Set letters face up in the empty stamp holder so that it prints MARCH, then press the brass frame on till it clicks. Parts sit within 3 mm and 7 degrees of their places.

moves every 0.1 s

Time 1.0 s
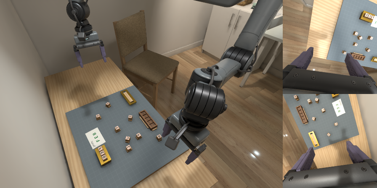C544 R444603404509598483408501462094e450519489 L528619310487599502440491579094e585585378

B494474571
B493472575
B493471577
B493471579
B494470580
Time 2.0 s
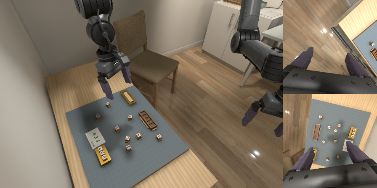C544 R479603360517598490444501417094e438519434 L601619328488599494406491533094e612585416

B495478559
B495481553
B495484545
B496486537
B497489528
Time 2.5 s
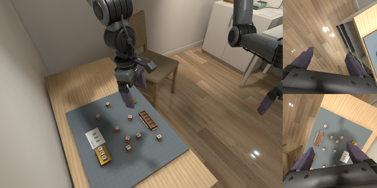C544 R494603352518598493460501408094e441519416 L619619342490599492402491516094e615585431

B498493519
B499497509
hold
hold
R500501500 L500501500 B500500500
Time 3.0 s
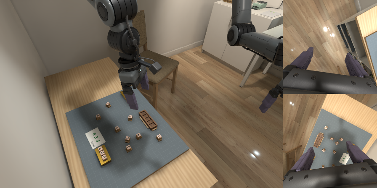C544 R496603350518598494462501407094e442519413 L622619344490599492401491513094e615585434

R500505500e500505500 L500505500e500505500
R500511500e500511500 L500511500e500512500
R500518501e500518500 L500518501e500518500
R500523500e501522500 L500523500e499520501
R500525500e501523500 L500525500e499521501
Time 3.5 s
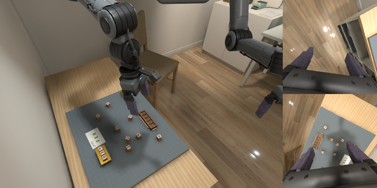C544 R496613350518598494462501407094e442526412 L622628344490599492401491513094e615592434

R500524500e501522500 L500524500e499521501
R500521500e500520500 L500521500e500520500
R500519500e500519500 L500519500e501520500
R500519500e500520500 L500519500e501520500
R500519500e500520500 L500519500e500520500
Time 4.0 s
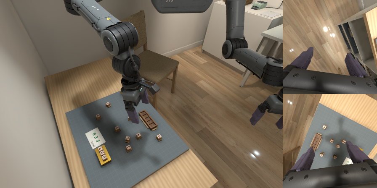C544 R496624350518598494462501407094e442538412 L622640344490599492401491513094e615603435

R500519500e500519500 L500519500e500520500
R500518500e500519500 L500518500e500520500
R500515500e500518500 L500515500e501519499
R500508500e500511500 L500508500e502513499
hold
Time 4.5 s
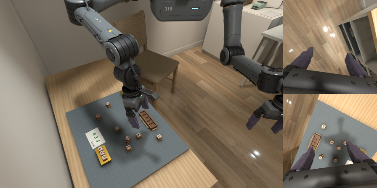C544 R496631351518598494462501407094e442547412 L622647344490599492401491513094e615613434

hold
hold
L500501500
R500501500500500500460
R494504506499501498460
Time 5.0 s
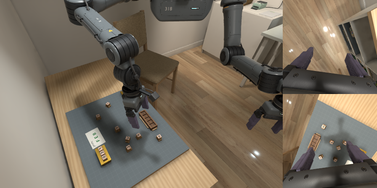C544 R496631351519598493462501407094e442547413 L622647344490599492401491513094e615613434

R485509517498501495460
R475515528496502492500
R468518535495503489500
R465520539495503487460
R464521540494503487464
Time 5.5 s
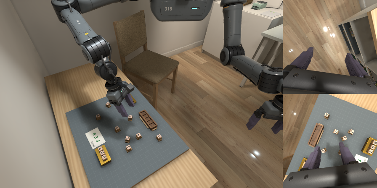C544 R480641368535592484458501409054e420553435 L622647344490599492401491513094e615613434

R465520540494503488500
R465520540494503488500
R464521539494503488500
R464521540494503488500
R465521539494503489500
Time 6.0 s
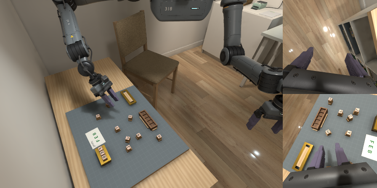C544 R461652390553580472453501412032e406552466 L622647344490599492401491513094e615613434

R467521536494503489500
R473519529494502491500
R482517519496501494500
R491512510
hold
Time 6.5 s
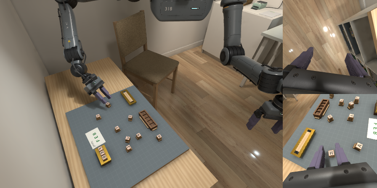C544 R450660402561571465451500413032e405551476 L622647344490599492401491513094e615613434

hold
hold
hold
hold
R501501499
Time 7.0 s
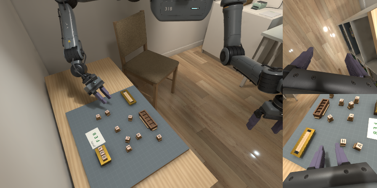C544 R451660402561571465450500413032e405551476 L622647344490599492401491513094e615613434

hold
R500500499
hold
hold
R501496486500505500500
R503492470500510500500
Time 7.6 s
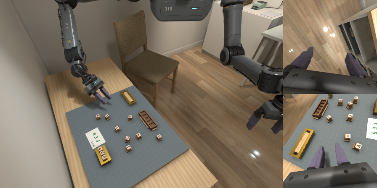C544 R451660399560571463448500415032e405551475 L622647344490599492401491513094e615613434

R504494459500514500500
R504499456499515500500
R503504465499512500500
R502508478500507500500
R501506490500503500500
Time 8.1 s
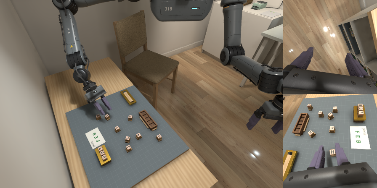C544 R453660380551571451431500428032e407556467 L622647344490599492401491513094e615613434

hold
hold
hold
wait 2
R499500501
hold
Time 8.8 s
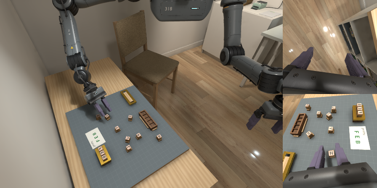C544 R452661379551571451430500428032e407556467 L622647344490599492401491513094e615613434

hold
hold
R500508500
R501516500e503506490
R501518500500501500500
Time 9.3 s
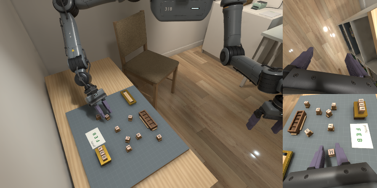C544 R453665380551571451430500428032e407558465 L622647344490599492401491513094e615613434

R500514499
R499509500
hold
hold
R500500500500500500467
hold
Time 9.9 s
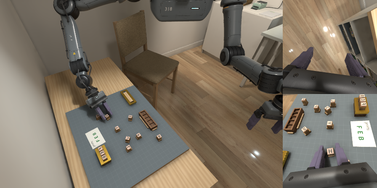C544 R453668380550571450430500429032e408560463 L622647344490599492401491513094e615613434

hold
hold
hold
hold
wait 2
R505489499500504501500
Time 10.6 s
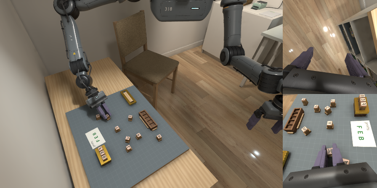C544 R453668380550571450430500429018e408560463 L622647344490599492401491513094e615613434

R511479497500510501500
R521477493500520502500
R531481491500528503500
R537488489501534504500
R538495489501536504500
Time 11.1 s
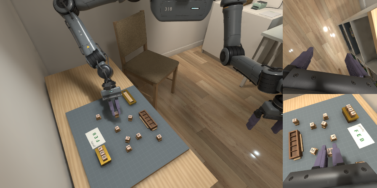C544 R468658375518573434405496470018e408559463 L622647344490599492401491513094e615613434

R538499489502536504500
R536501491503535504500
R529499492502529503500
R522499494501521502500e531539477
R517501495502517502500e534549490
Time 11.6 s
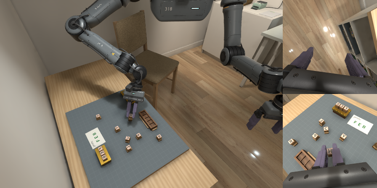C544 R484658371480575438403492522018e422578444 L622647344490599492401491513094e615613434

R517501496502517502500e542560499
R518500495501517501500e553567510
R517501496502518501500e561568519
R516503497502519501500e561555519
R517503498502519501500e552535510
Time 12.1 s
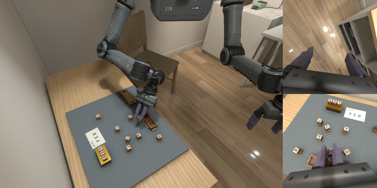C544 R494658368460577451416489552018e451611449 L622647344490599492401491513094e615613434

R521502495502520501500e548522498
R528503493503526500500e557514486
R531505494504529500500e558506479
R527506496503523500500
R516507498501514500500
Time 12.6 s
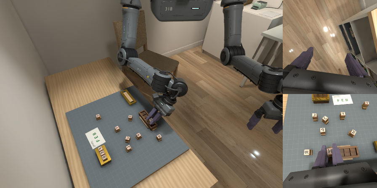C544 R507660366444579476444485582018e478617442 L622647344490599492401491513094e615613434

hold
R501501500
hold
hold
hold
R500503499
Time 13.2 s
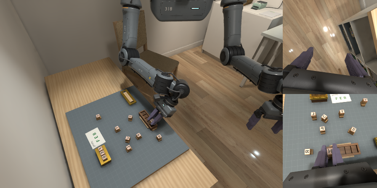C544 R508661366443579478448485584018e480617441 L622647344490599492401491513094e615613434

R501505499
R500505497500501500500
R500505496499501500500
R500504498493500501500
R500503501487500503500
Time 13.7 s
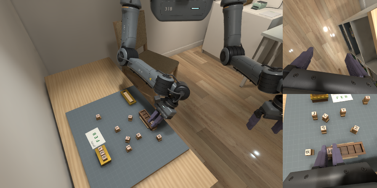C544 R508664365441576473449491585018e479615439 L622647344490599492401491513094e615613434

R500504503487500503500
R500503502490500502500
R500502502495500501500
hold
hold
R500501500500500500515
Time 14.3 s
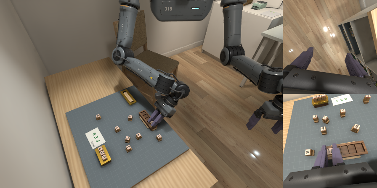C544 R508665366439571464449500586018e473613437 L622647344490599492401491513094e615613434

hold
hold
hold
hold
hold
hold
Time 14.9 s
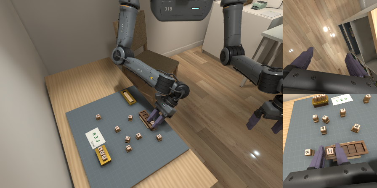C544 R508665366439571464449500586033e473613437 L622647344490599492401491513094e615613434

R496491498500503500500
R490484494500507500500
R480483488500514500500
R469485482500522500500
R462491478500528500500
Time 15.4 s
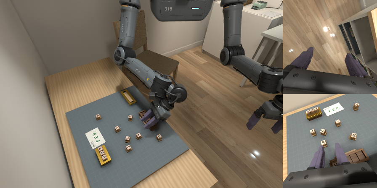C544 R497658359432571481474500596033e475613436 L622647344490599492401491513094e615613434

R458497476500530500500
R460501477499529500500
R465504479499526500500
R475507485500519501500
R485508491500511501500
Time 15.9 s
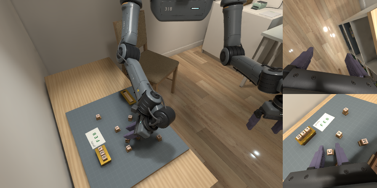C544 R479660349430570514520500598033e482602422 L622647344490599492401491513094e615613434

R493506497500505500500
hold
R500500499
hold
hold
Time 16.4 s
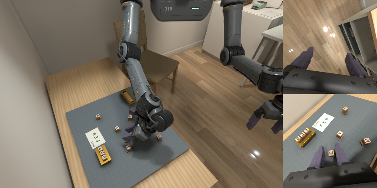C544 R478661348431571516522500597033e483599419 L622647344490599492401491513094e615613434

R500508500
R500516500
R501517500
R501514500
R500509500
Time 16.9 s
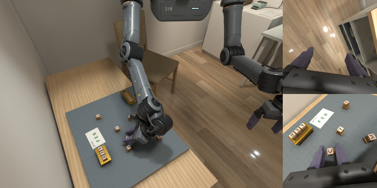C544 R478667348431570516522500598033e486598418 L622647344490599492401491513094e615613434

hold
hold
R500500500499500500467
R500500500
hold
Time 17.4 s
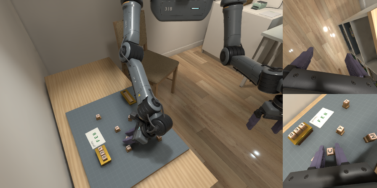C544 R478668348431571515522500597023e486598418 L622647344490599492401491513094e615613434

hold
hold
hold
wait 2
R502490501501496499500
R504479502501490499500
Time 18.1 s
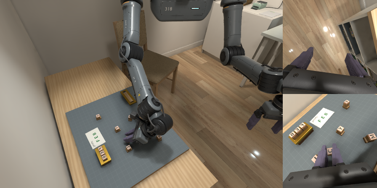C544 R479666348431571514520500598017e484599419 L622647344490599492401491513094e615613434

R506473505501481499500
R510472508502472499500
R513479510503467499500
R514489510503465499500
R515496510503464499500
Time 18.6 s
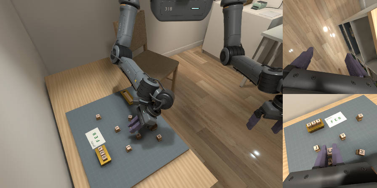C544 R485655352434573480468497595017e470610434 L622647344490599492401491513094e615613434

R515499510503464500500
R516501509503464500500
R516500509503464500500
R517500510504464500500
R518500510504465500500
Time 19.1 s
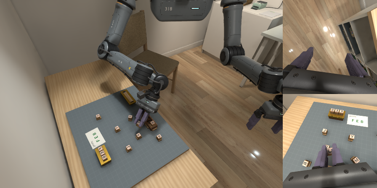C544 R494654358460575447415492552017e452607441 L622647344490599492401491513094e615613434

R518500510503464501500e453456488
R517501511503464501500e453447487
R516502512503464501500e460449492
R516501512503464501500
R517502512502465501500
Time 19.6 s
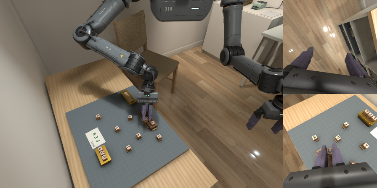C544 R503655365499578437402487486017e430583437 L622647344490599492401491513094e615613434

R516503511502467501500
R512505508501475501500
R508506504500484501500
R504504501500492500500
hold
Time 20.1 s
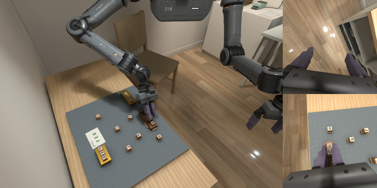C544 R509658369522579443415486448017e425578439 L622647344490599492401491513094e615613434

hold
hold
hold
hold
R500505500
R500510501
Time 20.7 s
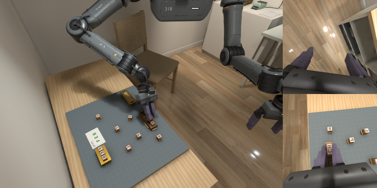C544 R509658369522579443415487448017e425578439 L622647344490599492401491513094e615613434

R499511502
R499510501
R501508500
R503506500500500499500
R502504500499500493500
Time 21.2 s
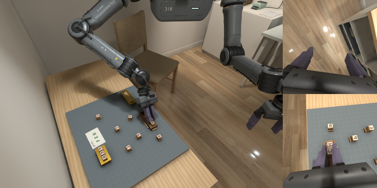C544 R509663369522579443415487448017e426580439 L622647344490599492401491513094e615613434

R499503500497500487500
R497503500496500487500
R497502500496500490500
hold
hold
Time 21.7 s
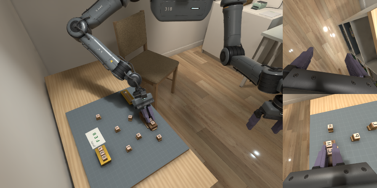C544 R508665369536571439414500449017e422581446 L622647344490599492401491513094e615613434

R500501500500500500500
hold
hold
R500500500500500500515
hold
hold
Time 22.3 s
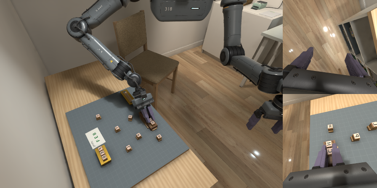C544 R508665369536570439414500449019e422581446 L622647344490599492401491513094e615613434

hold
hold
hold
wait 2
R499492500500501500500
R496483501500503500500
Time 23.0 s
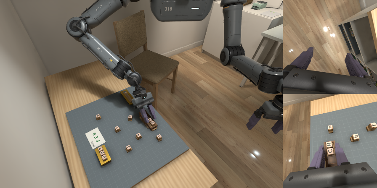C544 R508662369536570439413500450032e422580446 L622647344490599492401491513094e615613434

R485480502500510499500
R475482502499517499500
R464489504498525499500
R456495505497531500500
R452499506497533500500
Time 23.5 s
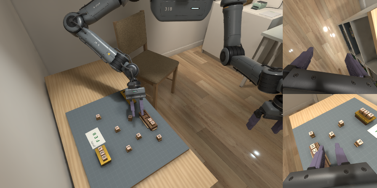C544 R490656372507568427400500490032e417577453 L622647344490599492401491513094e615613434

R452499506496533500500
R451500506496533501500e503506501
R452501507497533501500
R452500506497533502500
R452500507498534502500
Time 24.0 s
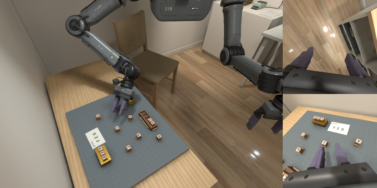C544 R466656375466564431411501545032e418580454 L622647344490599492401491513094e615613434

R452500507498534502500
R453501507498533503500
R455504506498532503500
R460507506498529503500
R471510505499521502500
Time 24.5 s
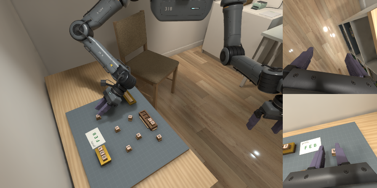C544 R440658380428559464456500590032e423585451 L622647344490599492401491513094e615613434

R482510502500513501500
R492507501500506501500
hold
hold
R500500500500500500500
R500501500
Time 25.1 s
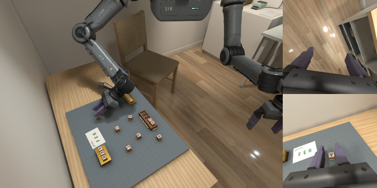C544 R436660380425559470463500593032e425588451 L622647344490599492401491513094e615613434

R500508500
R501515499
R501518500
R500515500
R500508500
